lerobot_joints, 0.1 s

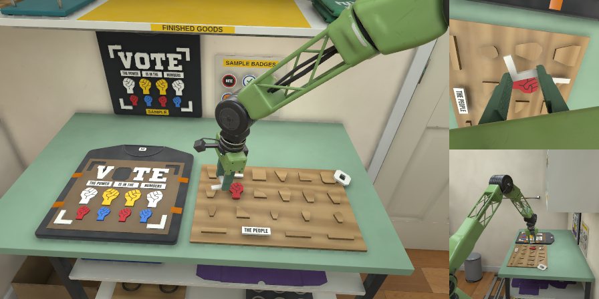R joints -7 43 93 2 35 -51, 950 113 59, 16 4 -99, 83 -55 11, 43. Torso joints 557. Base. Camera 572 606 648, 48 -63 -61, -79 -62 2
{"j1.pos": -6.9, "j2.pos": 42.7, "j3.pos": 92.6, "j4.pos": 2.3, "j5.pos": 35.4, "j6.pos": -51.3, "grip.pos": 41, "t1.pos": 557.0, "forward.pos": 0.0, "left.pos": 0.0, "turn_left.pos": 0.0}

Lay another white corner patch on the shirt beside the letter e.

{"j1.pos": -6.8, "j2.pos": 46.7, "j3.pos": 82.9, "j4.pos": 1.3, "j5.pos": 43.1, "j6.pos": -65.8, "grip.pos": 40, "t1.pos": 557.0, "forward.pos": 0.1, "left.pos": 0.1, "turn_left.pos": 0.0}
